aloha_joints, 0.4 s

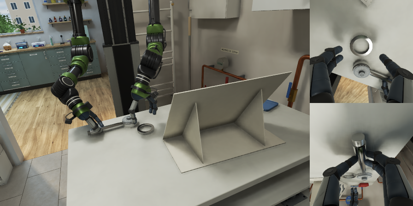R joints 11 6 78 42 -56 156, 541 -187 23, -6 47 -88, -99 -14 0, 15, tips 0 -17 145, 12 17 146, -12 14 145. L joints -17 19 74 28 -63 133, 598 13 76, 0 0 -100, 53 -85 0, 88, tips 0 53 145, 12 -52 147, -12 -52 146. Torso joints 781. Base. Camera 1327 -82 480, -89 18 -43, 23 97 -8
[-0.299, 0.326, 1.298, 0.488, -1.106, 2.326, 0.70, 0.000, 0.053, 0.145, 0.012, -0.052, 0.147, -0.012, -0.052, 0.146, 0.195, 0.098, 1.368, 0.733, -0.979, 2.715, 0.12, 0.000, -0.017, 0.145, 0.012, 0.017, 0.146, -0.012, 0.014, 0.145, 0.781, 0.000, 0.000, 0.000]

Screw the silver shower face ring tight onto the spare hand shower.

[-0.298, 0.332, 1.221, 0.506, -1.044, 2.287, 0.70, 0.000, 0.053, 0.145, 0.012, -0.052, 0.146, -0.012, -0.052, 0.146, 0.194, 0.098, 1.367, 0.732, -0.977, 2.714, 0.01, 0.000, 0.001, 0.138, 0.012, -0.002, 0.138, -0.012, 0.002, 0.141, 0.781, 0.000, 0.000, 0.000]
